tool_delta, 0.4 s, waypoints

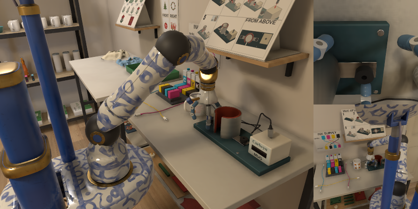R 189 520 917, 0 100 1, 6 -1 100, 95, tips 0 -56 147, 48 28 147, -48 28 147. Base. Camera 561, -2 43 90, 100 6 0

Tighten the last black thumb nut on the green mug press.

R495503500500500504473t500515500i488493500m512493500
